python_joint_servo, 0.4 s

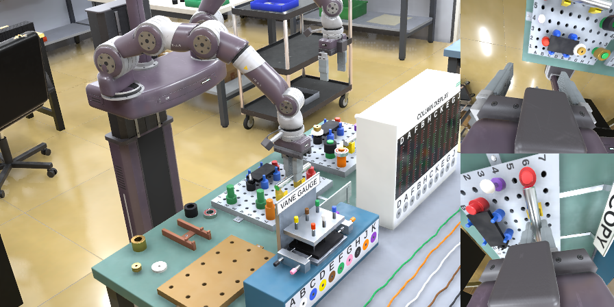R joints -20 65 16 54 0 46 -71, 555 -11 74, -1 0 -100, 100 0 -1, 18. L joints 34 29 17 95 0 39 -34, 404 424 215, 0 0 -100, 0 -100 0, 94. Torso joints 829. Base. Camera 1440 -1141 892, -63 63 -46, 74 67 -10
right.servo_j([-0.341, 1.127, 0.273, 0.945, 0.007, 0.798, -1.232])
right.gripper.move(0.018)
left.servo_j([0.600, 0.503, 0.296, 1.655, 0.000, 0.687, -0.601])
left.gripper.move(0.094)
torso.move(0.829)
base.move(0.000, 0.000, 0.000)

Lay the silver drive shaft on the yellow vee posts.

right.servo_j([-0.342, 1.132, 0.274, 0.943, 0.008, 0.792, -1.232])
right.gripper.move(0.000)
left.servo_j([0.601, 0.504, 0.296, 1.655, 0.001, 0.687, -0.603])
